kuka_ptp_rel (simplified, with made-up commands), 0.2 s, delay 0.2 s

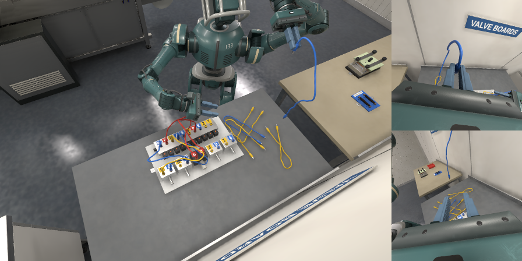R joints 86 24 -58 66 -49 71 -54, 551 8 1251, -9 95 -31, 100 9 0, 32. L joints 159 45 -96 101 -98 103 65, 409 263 1490, 85 32 -42, 36 -93 1, 11. Torso joints 427. Base. Camera 1060 -34 1955, -50 -4 -87, -10 100 1

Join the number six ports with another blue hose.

R: PTP_REL {A1 0.00, A2 0.03, A3 0.00, A4 0.08, A5 0.00, A6 -0.03, A7 0.03}
L: PTP_REL {A1 -0.11, A2 -2.17, A3 0.59, A4 -0.34, A5 0.61, A6 0.68, A7 1.83}
L: GRIP(0.3)
